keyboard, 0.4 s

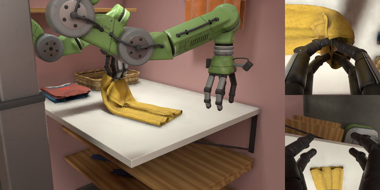R 246 272 882, 0 100 0, -62 0 -79, 72, tips 18 -44 147, 18 44 147, -18 44 147, -18 -44 147. L -119 260 1210, -9 99 7, -78 -12 61, 0, tips 18 5 147, 18 -11 146, -18 -10 146, -18 6 147. Base. Camera 1193, 0 27 96, 100 1 0

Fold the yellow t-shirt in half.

L> d27 r13 s22 i1 j2
